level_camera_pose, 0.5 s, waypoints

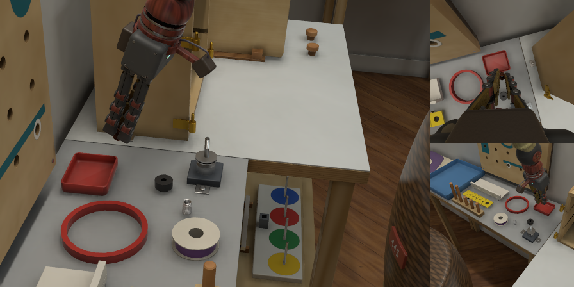R -115 521 845, -32 94 10, 30 0 95, 13. Camera 629, 3 55 84, 100 -6 0
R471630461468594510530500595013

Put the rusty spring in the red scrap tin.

R460637460462592511528500596009
